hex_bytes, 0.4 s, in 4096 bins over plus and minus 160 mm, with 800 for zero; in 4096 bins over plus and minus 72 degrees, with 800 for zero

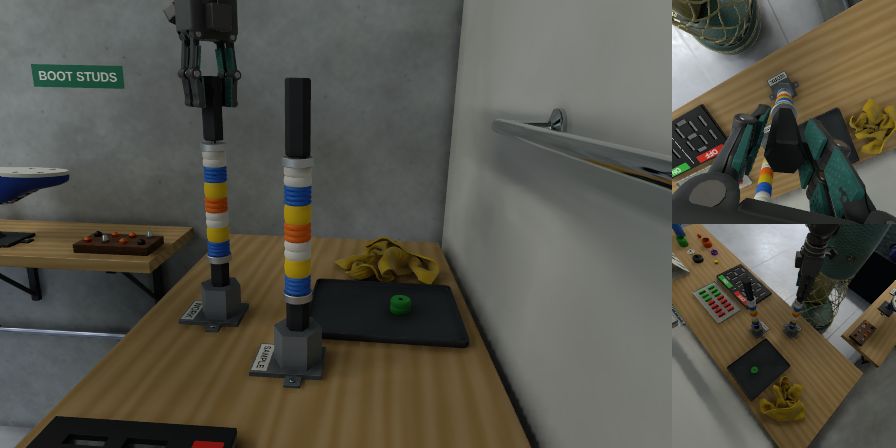R -200 15 776, 0 100 0, 75 0 66, 42. Base. Camera 404, 1 28 96, 100 -2 0

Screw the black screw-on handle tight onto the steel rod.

8067FC7FC7FE7FD2DA9FE800800800
